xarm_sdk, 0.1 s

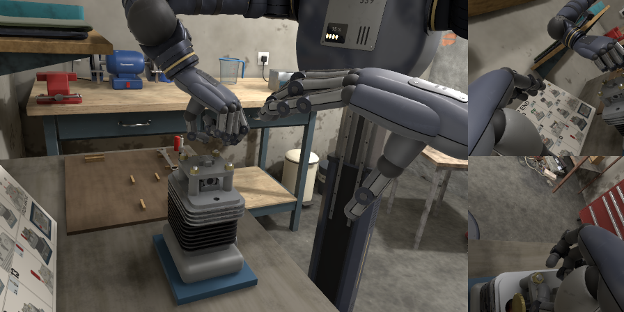R 469 -52 1075, 0 0 -100, -51 86 0, 11, tips 17 28 106, 18 65 108, 6 43 74, -10 40 66, -21 39 60. L 594 196 1166, 3 -65 -76, -4 76 -65, 96, tips 15 12 123, 21 -106 124, 4 -107 125, -13 -107 121, -28 -103 103. Base. Camera 895 335 1286, -72 -58 -36, -65 76 7
right.set_servo_cartesian([468.6, -52.4, 1074.6, 179.8, 0.0, -149.1])
right.set_gripper_position(101)
right.move_thumb(17.4, 28.0, 106.1)
right.move_index(17.7, 65.5, 107.8)
right.move_middle(6.1, 43.4, 73.7)
right.move_ring(-9.9, 40.1, 66.2)
right.move_little(-21.3, 39.3, 59.6)
left.set_servo_cartesian([593.8, 195.9, 1165.8, -139.8, 0.1, -177.2])
left.set_gripper_position(850)
left.move_thumb(15.3, 12.4, 122.9)
left.move_index(21.3, -105.8, 124.2)
left.move_middle(4.4, -106.6, 125.0)
left.move_ring(-12.6, -106.9, 121.5)
left.move_little(-27.9, -103.0, 103.0)
base.move(0.0, 0.0, 0.0)

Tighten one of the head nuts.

right.set_servo_cartesian([467.6, -51.6, 1064.6, 179.8, 0.0, -140.5])
right.set_gripper_position(102)
right.move_thumb(17.4, 27.8, 106.1)
right.move_index(17.3, 65.5, 107.8)
right.move_middle(6.1, 43.3, 73.8)
right.move_ring(-10.0, 40.0, 65.5)
right.move_little(-20.9, 39.3, 58.9)
left.set_servo_cartesian([593.8, 196.0, 1165.7, -139.8, 0.1, -177.3])
left.move_thumb(15.8, 11.6, 123.5)
left.move_index(21.3, -106.0, 124.3)
left.move_middle(3.9, -106.0, 125.4)
left.move_little(-28.1, -104.7, 102.5)
